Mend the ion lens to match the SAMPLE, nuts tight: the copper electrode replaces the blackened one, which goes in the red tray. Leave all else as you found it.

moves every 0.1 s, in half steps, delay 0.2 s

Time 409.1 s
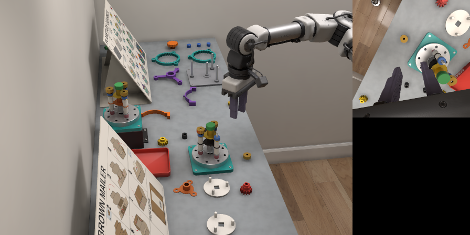C533 R538693552499600499432499427034e620644591

R472500509500540500500
R472500507500540500500
R472500507500540500500
R472500507500538500500
R472500507500538500500
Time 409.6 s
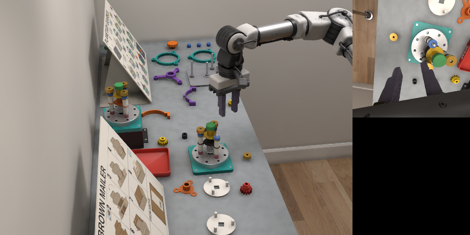C533 R531693554499600499411499455034e615641590

R474500507500540500500
R474500507502540500500
R476504507502536500500
R480512505500530500500
R486530504500520502500
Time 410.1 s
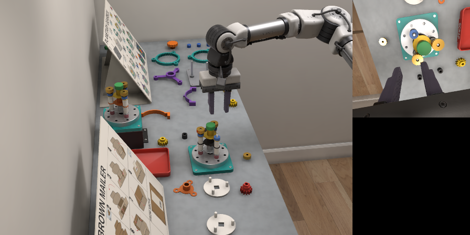C533 R524693556499600500401499487034e609639587

R492546502500512500500
R496546500500506500500
R498536500
R500526500
R500522500
